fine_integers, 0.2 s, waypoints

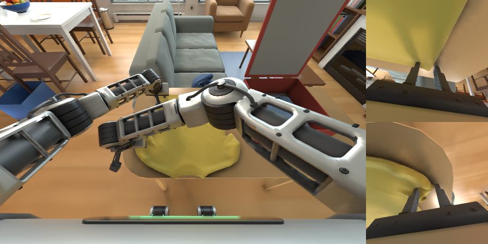R 356 183 18, 34 0 -94, 0 100 0, 40. L 643 123 17, 50 0 -86, 0 100 0, 36. Base. Head 0 54. Camera 112 0 514, 58 0 -81, 0 -100 0
35577,18325,1824,-13,27925,-47,3994,64285,12294,1719,1,26138,-10,3557,0,0,0,11,9499

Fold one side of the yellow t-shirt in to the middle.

35650,18300,1634,-14,27945,-45,3995,64300,12342,1365,2,26151,28,3555,-9,0,0,11,9490
